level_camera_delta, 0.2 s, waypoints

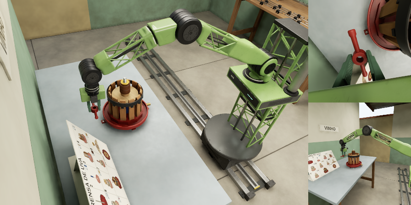R -244 873 813, -3 100 -1, 94 3 33, 35. Base. Camera 1819, 5 70 71, 100 -7 0

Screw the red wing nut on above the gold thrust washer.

R524450519500488500486 B500500500
